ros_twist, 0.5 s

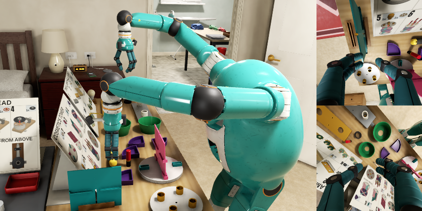R 449 -386 1143, 1 1 -100, -70 72 0, 29, tips 0 -23 145, 12 23 146, -12 23 146. L 559 167 1009, 1 1 -100, -19 -98 -2, 28, tips 0 23 145, 12 -22 147, -12 -22 147. Base. Camera 628 1048 1524, -22 -90 -37, -97 23 3

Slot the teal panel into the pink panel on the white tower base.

right_twist: {linear: {x: 0.000, y: 0.000, z: 0.000}, angular: {x: 0.00, y: 0.00, z: 0.00}}
right_gripper: {position: 0.030}
right_thumb: {thumb_x: 0.000, thumb_y: 0.000, thumb_z: 0.000}
right_index: {index_x: 0.000, index_y: 0.000, index_z: 0.000}
right_middle: {middle_x: 0.000, middle_y: 0.000, middle_z: 0.000}
left_twist: {linear: {x: 0.052, y: 0.042, z: -0.004}, angular: {x: 0.00, y: 0.01, z: 0.33}}
left_gripper: {position: 0.028}
left_thumb: {thumb_x: 0.000, thumb_y: 0.000, thumb_z: 0.000}
left_index: {index_x: 0.000, index_y: 0.000, index_z: 0.000}
left_middle: {middle_x: 0.000, middle_y: 0.000, middle_z: 0.000}
cmd_vel: {linear: {x: 0.000, y: 0.000}, angular: {z: 0.000}}
